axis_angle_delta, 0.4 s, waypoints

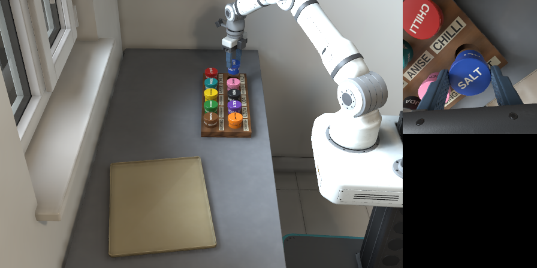R 438 -562 105, 0 0 -100, -59 -81 0, 52. Base. Camera 449 1318 1196, 5 -79 -62, -100 -7 0

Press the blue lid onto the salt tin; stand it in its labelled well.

position: 0.2 0.2 -0.9; rotation: 0.65 0.13 0.75 0.4; gripper: 4.2
